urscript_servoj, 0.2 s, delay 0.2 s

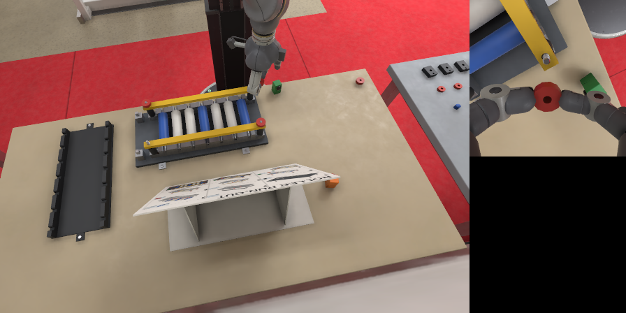R joints 41 38 52 134 -65 41 -108, 426 43 968, -4 1 -100, -88 48 4, 22, tips 0 -24 157, 30 95 176, 0 21 158, -30 94 176. Torso joints 881. Base. Camera 988 -84 1594, -44 2 -90, 11 99 -3
servoj([0.7094, 0.6689, 0.8999, 2.3347, -1.1387, 0.7170, -1.8866])
rq_move(219)
set_thumb([0.000, -0.024, 0.157])
set_index([0.030, 0.095, 0.176])
set_middle([0.000, 0.021, 0.158])
set_ring([-0.030, 0.094, 0.176])
set_torso([0.881])
set_base([0.000, 0.000, 0.0000])

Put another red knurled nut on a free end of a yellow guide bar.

servoj([0.8120, 0.6840, 0.9400, 2.3619, -1.1905, 0.7633, -2.3330])
rq_move(244)
set_thumb([0.000, -0.015, 0.153])
set_middle([0.000, 0.007, 0.151])
set_ring([-0.030, 0.094, 0.177])
